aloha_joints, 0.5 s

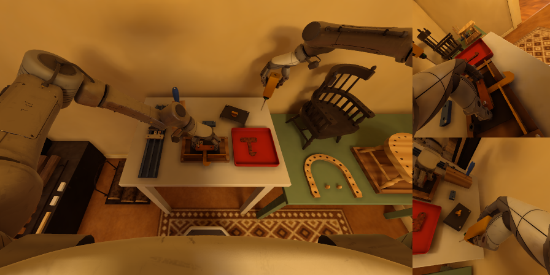R joints 81 63 -87 81 123 -45 -44, 738 -291 223, 4 -2 -100, 43 90 0, 36, tips 14 23 134, 24 75 135, 7 75 135, -11 75 131. L joints 79 38 -119 90 -24 12 95, 526 4 34, -2 -3 -100, -1 100 -3, 84, tips 10 1 134, 26 -99 136, 7 -99 136, -12 -47 60. Torso joints 845. Base. Head 0 55. Camera 130 -2 681, 57 0 -82, 0 -100 0
[1.370, 0.661, -2.076, 1.576, -0.422, 0.210, 1.657, 0.81, 0.010, 0.001, 0.134, 0.026, -0.099, 0.136, 0.007, -0.099, 0.136, -0.012, -0.047, 0.060, 1.418, 1.095, -1.523, 1.412, 2.139, -0.778, -0.776, 0.34, 0.014, 0.023, 0.134, 0.024, 0.075, 0.135, 0.007, 0.075, 0.135, -0.011, 0.075, 0.131, 0.845, 0.000, 0.000, 0.000, 0.000, 0.959]

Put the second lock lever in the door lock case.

[1.387, 0.668, -2.081, 1.591, -0.421, 0.209, 1.666, 0.84, 0.010, 0.002, 0.134, 0.026, -0.099, 0.136, 0.007, -0.100, 0.136, -0.012, -0.047, 0.060, 1.420, 1.097, -1.523, 1.415, 2.138, -0.778, -0.774, 0.20, 0.016, 0.062, 0.120, 0.022, 0.052, 0.128, 0.006, 0.063, 0.131, -0.011, 0.070, 0.130, 0.845, 0.000, 0.000, 0.000, 0.000, 0.958]
